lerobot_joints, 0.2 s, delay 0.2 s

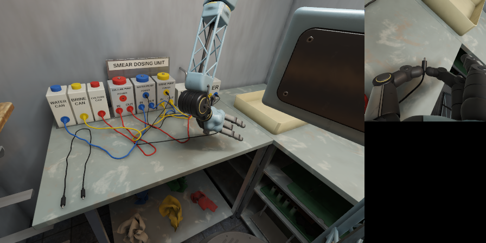R joints 24 82 22 121 68 -73 79, 447 -190 867, -4 -71 -70, -91 -26 31, 5, tips 0 -17 158, 30 94 176, 0 11 161, -30 94 176. Torso joints 802. Camera 119 391 1332, 59 -58 -56, -67 -74 7
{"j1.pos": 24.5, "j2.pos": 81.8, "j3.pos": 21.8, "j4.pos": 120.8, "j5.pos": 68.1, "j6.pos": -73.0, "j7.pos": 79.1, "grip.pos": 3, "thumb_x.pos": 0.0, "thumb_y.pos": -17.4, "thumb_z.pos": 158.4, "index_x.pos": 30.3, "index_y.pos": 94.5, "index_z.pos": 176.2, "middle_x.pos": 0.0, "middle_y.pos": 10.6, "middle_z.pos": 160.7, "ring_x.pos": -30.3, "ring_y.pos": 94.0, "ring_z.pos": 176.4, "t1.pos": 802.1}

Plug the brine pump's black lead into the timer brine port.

{"j1.pos": 26.2, "j2.pos": 78.1, "j3.pos": 13.9, "j4.pos": 120.8, "j5.pos": 53.2, "j6.pos": -68.2, "j7.pos": 69.5, "grip.pos": 0, "thumb_x.pos": 0.0, "thumb_y.pos": 6.6, "thumb_z.pos": 140.2, "index_x.pos": 30.3, "index_y.pos": 94.9, "index_z.pos": 175.9, "middle_x.pos": 0.0, "middle_y.pos": -25.2, "middle_z.pos": 129.7, "ring_x.pos": -30.3, "ring_y.pos": 93.9, "ring_z.pos": 176.5, "t1.pos": 801.6}
